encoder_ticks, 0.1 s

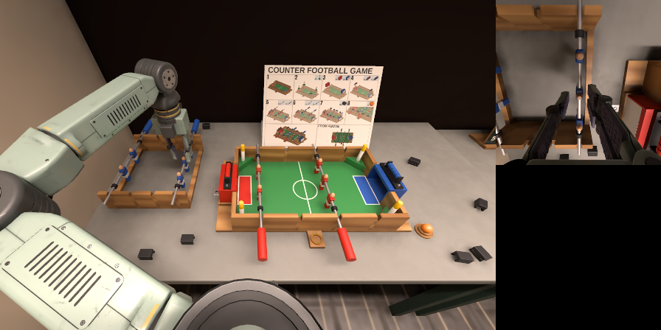R joints -71 101 84 94 78 95 -23, 716 210 101, 0 0 -100, 0 -100 0, 31. Torso joints 617. Base. Head 0 46. Camera 237 0 548, 69 0 -72, 0 -100 0
1240,3200,3007,3112,2938,3127,1782,31,617,0,0,2048,2048,2572

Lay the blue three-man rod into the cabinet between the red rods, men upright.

1238,3182,3027,3123,2957,3106,1779,30,617,0,0,2048,2048,2571
